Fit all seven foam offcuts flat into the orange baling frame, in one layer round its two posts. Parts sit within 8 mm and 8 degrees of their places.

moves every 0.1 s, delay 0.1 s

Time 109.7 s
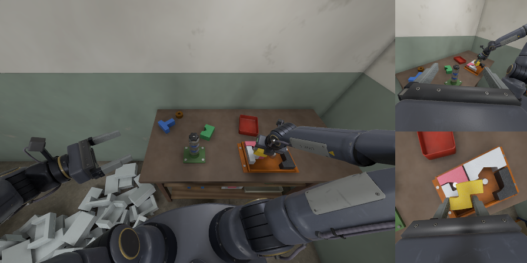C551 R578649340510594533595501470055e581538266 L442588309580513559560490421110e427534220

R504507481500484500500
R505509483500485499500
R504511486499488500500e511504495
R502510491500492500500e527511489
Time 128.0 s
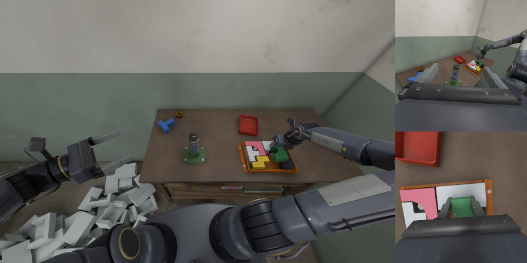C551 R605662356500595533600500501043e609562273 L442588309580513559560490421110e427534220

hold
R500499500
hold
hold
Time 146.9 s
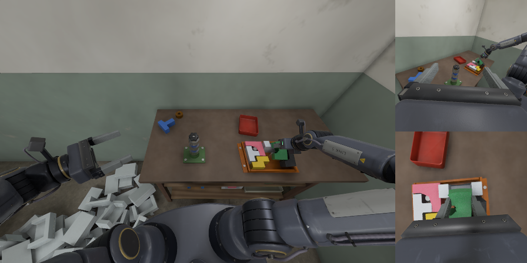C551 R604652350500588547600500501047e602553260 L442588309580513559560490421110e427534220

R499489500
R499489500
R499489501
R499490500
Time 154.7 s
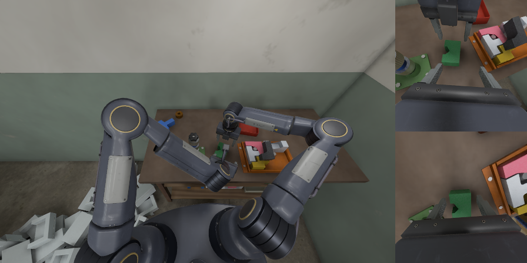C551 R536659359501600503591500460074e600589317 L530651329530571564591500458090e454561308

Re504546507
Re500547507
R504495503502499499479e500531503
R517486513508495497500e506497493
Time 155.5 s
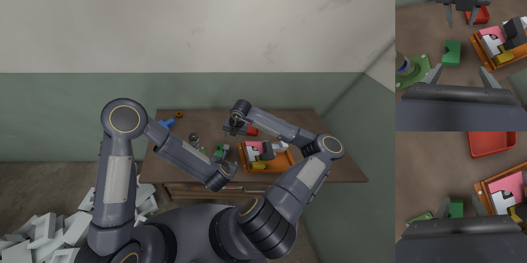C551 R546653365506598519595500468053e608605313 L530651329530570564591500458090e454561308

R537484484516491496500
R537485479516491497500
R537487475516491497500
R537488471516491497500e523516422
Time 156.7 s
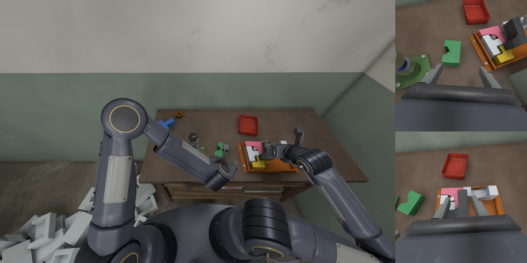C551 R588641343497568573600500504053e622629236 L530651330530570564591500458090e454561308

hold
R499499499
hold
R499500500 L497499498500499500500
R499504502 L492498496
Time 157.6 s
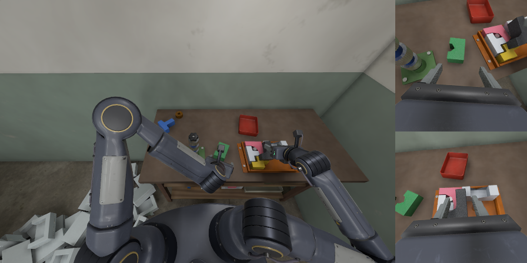C551 R588645345496568574600501505053e622632235 L524650327528571565592500461090e450558307

R499517500 L445491488499491501500
R499512499 L444491492499491500500
R499507499501500500472 L441492495499491500500
L440492499498491501500e454484467
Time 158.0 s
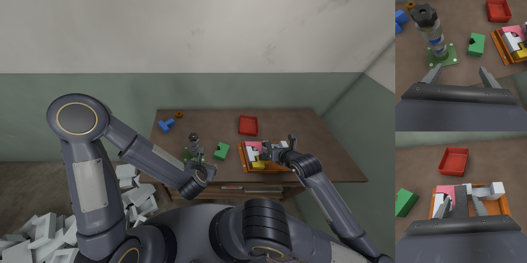C551 R588652346496568574600501505053e620638236 L503647323520572566596500472090e436551299

R500500499 L442492502498491501500
L443493507499491501500
L444494510499491501500
L443494515498490500500
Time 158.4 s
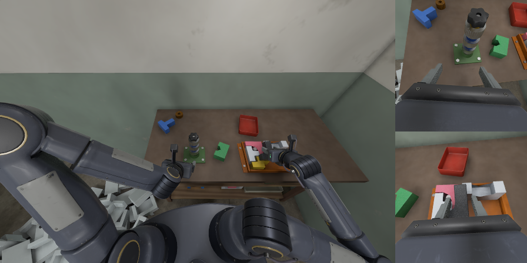C551 R588652346496567574600501505042e620639235 L479644324511574567599500484090e418544283

R499499499500500499496 L445495518498490500500
L446496522499491500500
R499497499 L449498525499492500500
R499491499 L450500529499491500500
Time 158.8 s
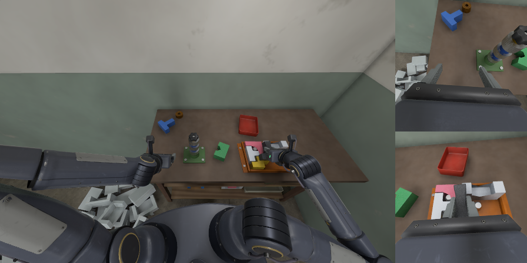C551 R588652346496567574600500505025e620638235 L456642332502575566600500497090e409540266

R506487498498500500500 L453504530499491500500
R522489496493501500500e506477499 L461508527499493500500
R537496492488502500500e505475498 L470511522499495500500
R545507490485502499500e504480497 L484511512500497501500
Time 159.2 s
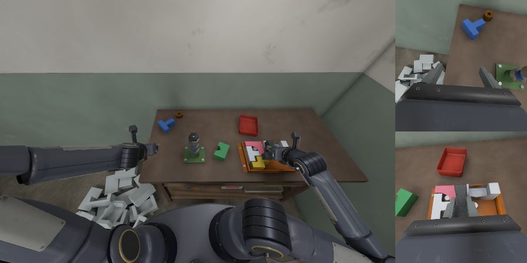C551 R592649345497570571600500504025e622632235 L437643344495577564600499509090e405542265

R548516489485502499500e502485500 L493509505
R542521490487502499500 L498504501
R532521492490502500500 L499501500
R519517495494501500500
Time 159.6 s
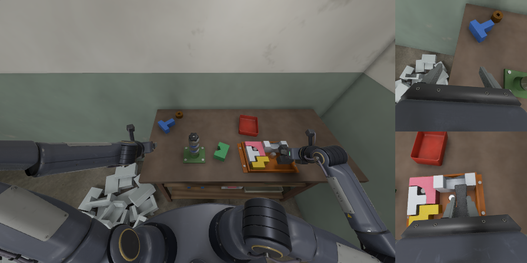C551 R610654341499583555600500502025e623626234 L432647347492577564599500512090e403545269

R509511497497501499500
R502504498499500499500
hold
hold
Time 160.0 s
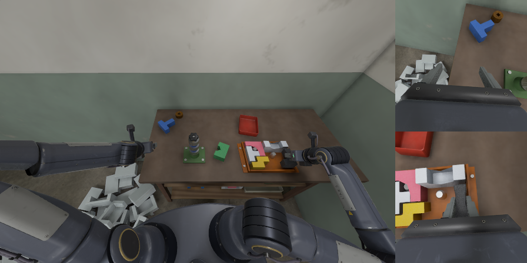C551 R616660340500586550600500501025e623626235 L432648348492577564599500512090e403545270

R500500500
R500501500501501500500
R499503500
R499505500
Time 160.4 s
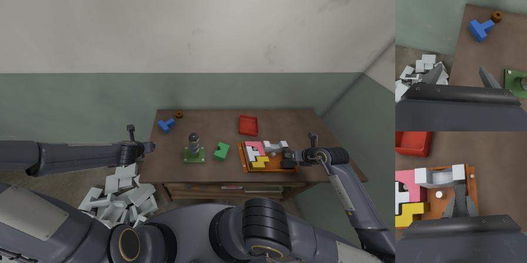C551 R616660340500586551600500500025e623626234 L432648348492577564599500512090e403545270

R499508500
R500510499
R499510499
R500507499
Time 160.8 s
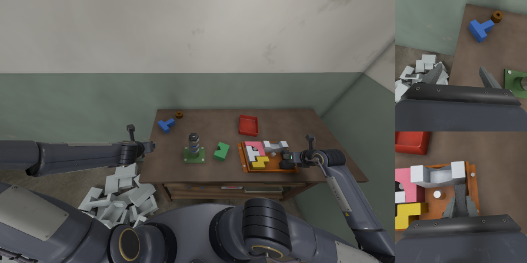C551 R616664340500586551600500500025e622628234 L432648348492577564599500512090e403545270

R501503498e499505499
R503501496e498505497
hold
hold
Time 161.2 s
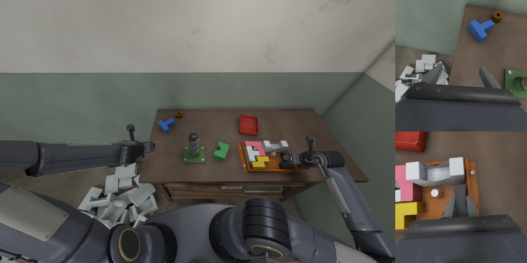C551 R617666340500586551600500500025e622630233 L432647348492577564599500512090e403545269

hold
hold
R499499499500500500515
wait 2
R500499499
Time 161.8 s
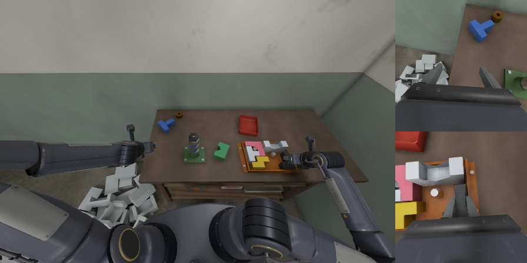C551 R617666340500586551600500500025e622630233 L432647348492577564599500512090e403545270

hold
hold
R499498499
R499494499
R499488499499500500514
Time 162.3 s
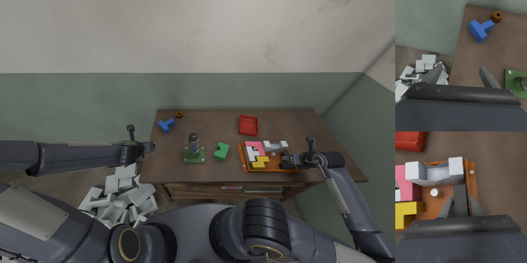C551 R617666340500586551600500500040e622630233 L432647348492577564599500512090e403545270

R500481501496500500500
R499476504493499501500
R498480508488499502500
R498487510483499502500e512472541
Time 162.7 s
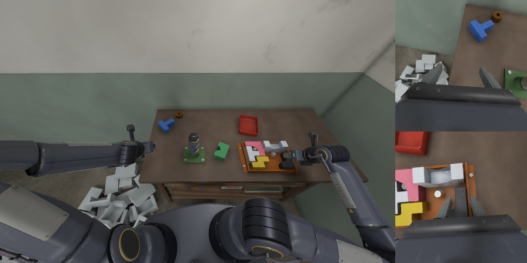C551 R617659340499589546600500500052e624623237 L432647348492577564599500512090e403545270

R498492511481499502500e509474548 Le498501499
R498493510481499502500e505477547
R499493510481499502500
R499495510481498502500
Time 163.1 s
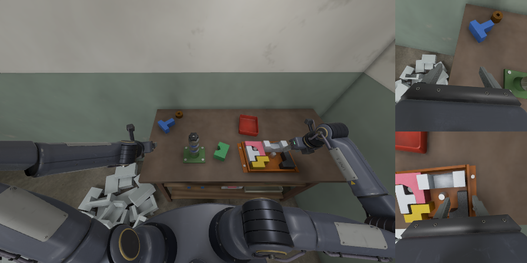C551 R616655345496597522600504501054e628612255 L432647348492576564599500512090e402545269

R499496510481498502500
R498495510481499501500e492483547
R498495510481499501500e488479548
R498496509481499502500e485481545
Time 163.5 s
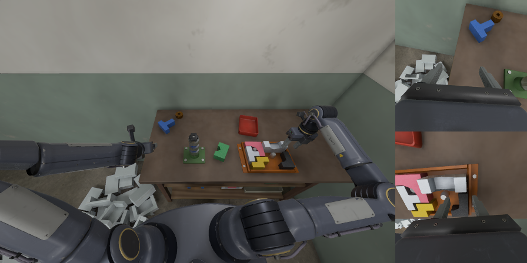C551 R616654349493600494600507502054e626605275 L432648347492577564599500512090e402545270

R499496509481499502500e482485548
R499497510481498502500e478489550
R498497510482498502500e476493548
R497499509483499502500e472490547
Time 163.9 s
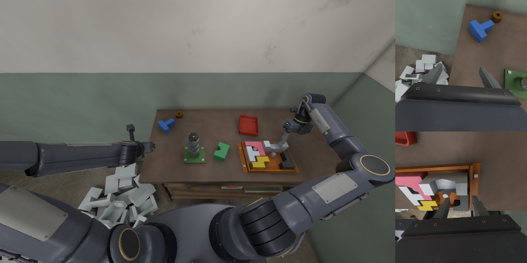C551 R616652354490594467599511501054e619598294 L432647347492577564599500512090e402545269

R498500507486499501500e470484540
R499500505489499500500e469482536
R500499504491499500500e467484534
R501501503493500500500e471492529
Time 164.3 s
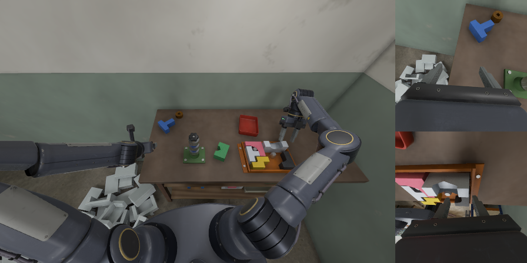C551 R615652357488585448599514500054e607593311 L432647347492577564599500512090e402545269

R501502502495500500500e477498522
R500502500e487501514
Re494500507
hold
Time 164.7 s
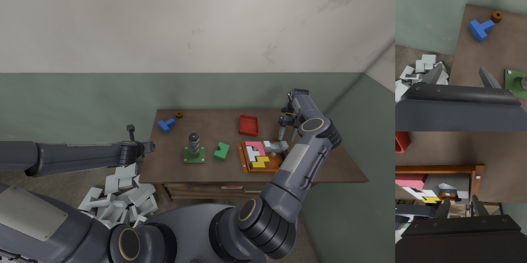C551 R615653359488580441599514499054e597590320 L432647347492577564599500512090e402545269

hold
hold
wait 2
R500499498
hold
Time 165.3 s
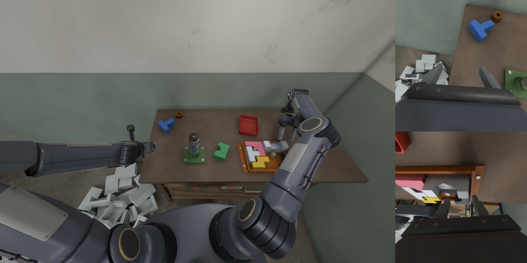C551 R615653359488580441599514499054e597590320 L432647347492577564599500512090e402545269

hold
R499499498
hold
R499501499
R499506500
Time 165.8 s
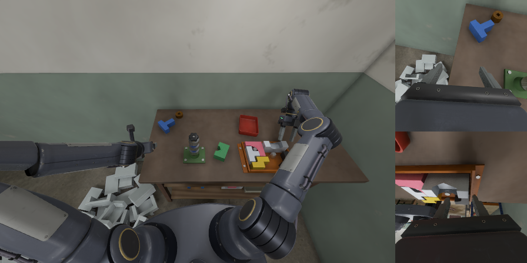C551 R615653358488580441599514499054e597590320 L432647347492577564599500512090e402545269

R499511500
R500513499
R500514499
R499513499
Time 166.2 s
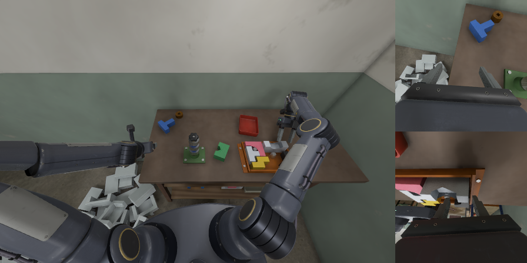C551 R615657359488580441599514499054e597592321 L432647347492577564599500512090e402545269

R499511499
R500508499
R500505499
hold
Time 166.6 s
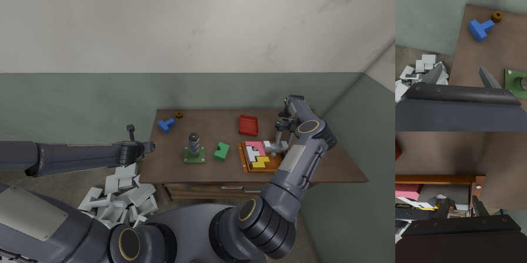C551 R615662359488580441599514499054e598595321 L432647347492577564599500512090e402545269

hold
R499499499500500500468
hold
hold
hold
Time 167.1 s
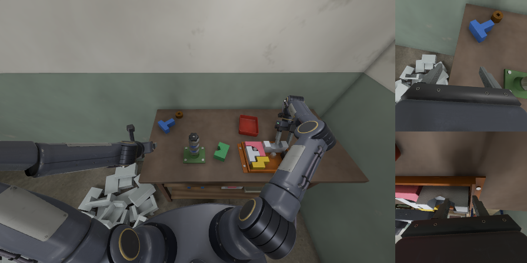C551 R615663359488580441599514499048e598595321 L432647347492577564599500512090e402545269

hold
hold
hold
R500497499
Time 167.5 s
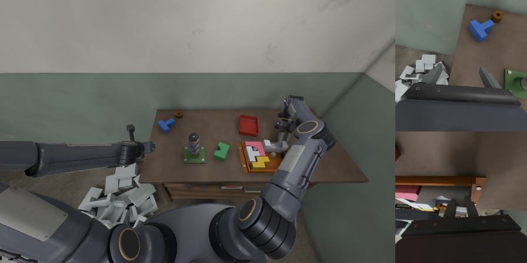C551 R615663359488580441599514499023e598595321 L432647347492577564599500512090e402545269

R500495499
R500492499
R500489499501500500500
R500487499503500500500
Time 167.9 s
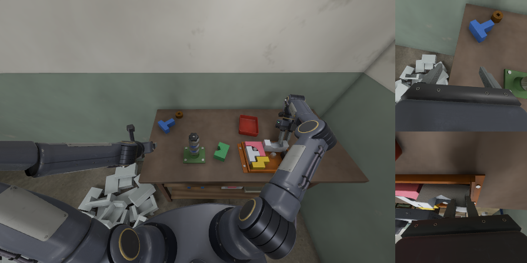C551 R615661359488580441599514499023e598595321 L432647347492577564599500512090e402545269

R500486498504500499500
R499489498504500499500
R499494499502500500500
hold
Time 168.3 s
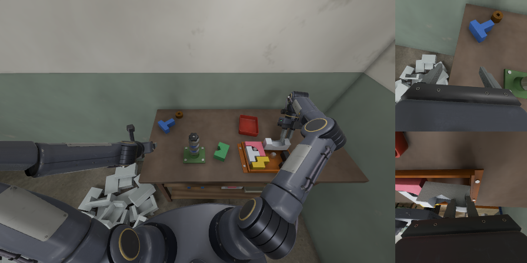C551 R616657359489583445599513500023e599589318 L432647347492577564599500512090e402545269

hold
R499491499505500500500
R499484498510500500500
R500481497515500500500
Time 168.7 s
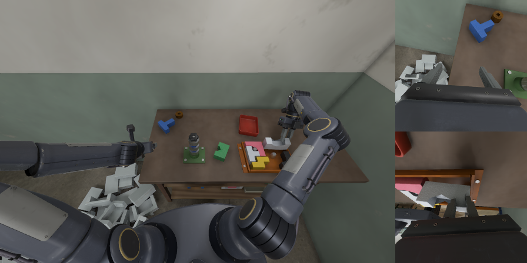C551 R616655359489585449599514501023e599587317 L432647347492577564599500512090e402545269

R499485497518500500500
R499488498519500500500
R499490498519500500500
R500492497520500500500
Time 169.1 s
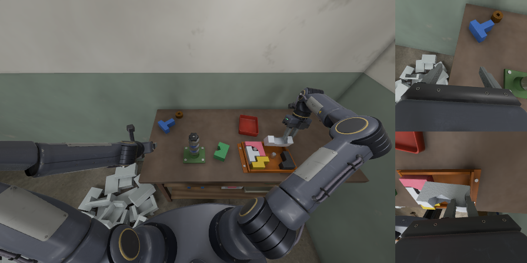C551 R615649358489595471599513504023e603573304 L432647347492577564599500512090e402545269

R500494497520500500500
R499496497520500500500
R499498497520500501500
R500498497520500501500e503487463
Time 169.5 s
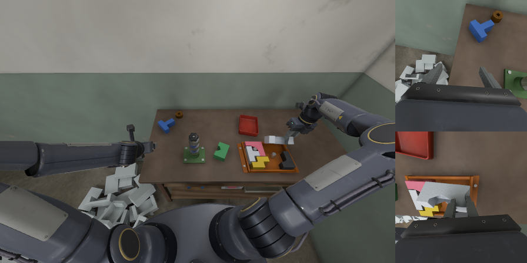C551 R615648357489599499599511508023e604562289 L432647347492577564599500512090e402545269

R501499497520500500500e508494461
R500499497520500500500e510499460
R499500497520500500500e510503461
R500501497520500500500e512509461
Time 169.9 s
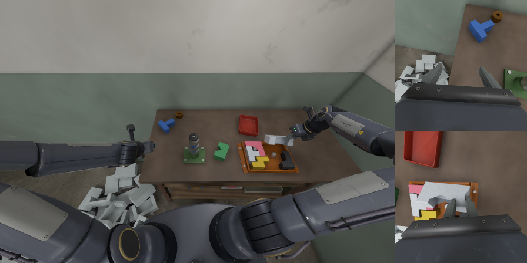C551 R615648357488596527599509511023e606558273 L432647347492577564599500512090e402545269

R500503497520500500500e515515460
R500503498520500500500
R500503498520500500500
R500504497520500500500
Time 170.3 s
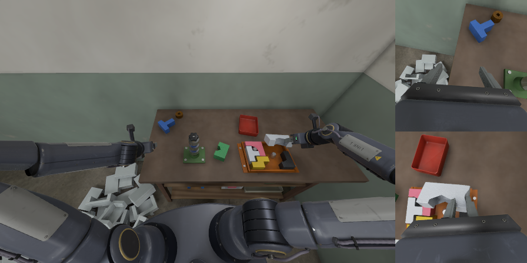C551 R615649356489584553599505513023e611563257 L432647348492577564599500512090e402545269

R500505497520500501500
R500505497518500501500
R500505498516500500500
R499505498513500500500
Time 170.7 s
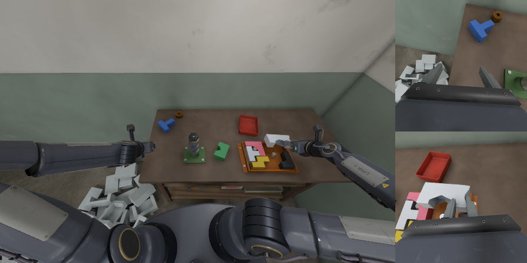C551 R616651356488567574599502514023e617575244 L432647348492577564599500512090e402545269

R499503498510500500500
R499501498506500500500
hold
hold
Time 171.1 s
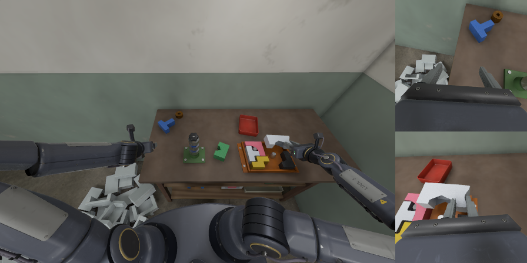C551 R615652355488557581599500514023e620586236 L432647348492577564599500512090e402545270

hold
hold
R498502500496498496500
R496504501493497494500
R496505501493498495500
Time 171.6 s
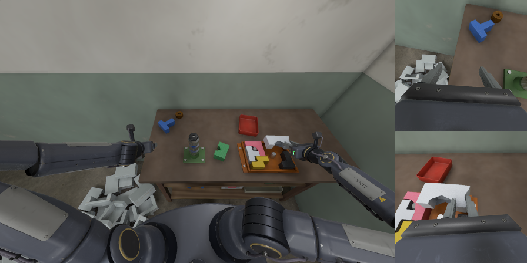C551 R615653355489560579599498516023e619585238 L432647348492577564599500512090e402545270

R498507500494499498500
R499509499496500499500
R500511499497500500500
R499511499
